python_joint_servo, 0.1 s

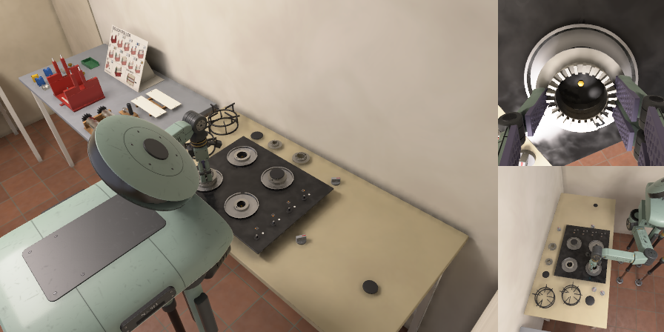R joints -108 102 81 103 76 97 32, 506 395 919, -1 0 -100, -49 -87 0, 64. Torso joints 615. Base. Camera -92 -636 1972, 47 58 -66, 73 -68 -8
arm.servo_j([-1.878, 1.788, 1.406, 1.799, 1.322, 1.688, 0.554])
arm.gripper.move(0.064)
torso.move(0.615)
base.move(0.000, 0.000, 0.000)

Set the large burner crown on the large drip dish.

arm.servo_j([-1.875, 1.780, 1.414, 1.802, 1.331, 1.682, 0.559])
arm.gripper.move(0.053)
